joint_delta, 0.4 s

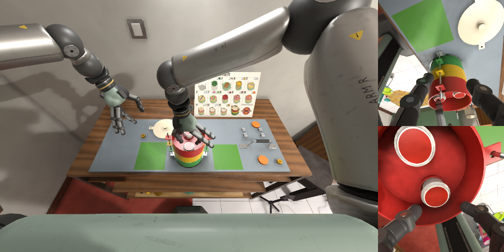R joints 118 0 -118 100 -67 34 -70, 419 2 220, -19 -16 -97, -22 -96 20, 52, tips 0 -36 145, 23 103 129, 0 34 147, -23 102 130. L joints 124 51 -125 103 -64 37 -61, 509 237 282, -10 -36 -93, 90 -42 6, 45, tips 0 44 145, 23 -92 137, 0 -18 157, -23 -92 137. Torso joints 800. Base. Head 0 52. Camera 131 2 700, 61 0 -79, 0 -100 0

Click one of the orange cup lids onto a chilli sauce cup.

R501506502505498498510502t500498500i500500500m500502500r500501499 Lt500500500i500500500m500500500r500500501 B500500500 E501500
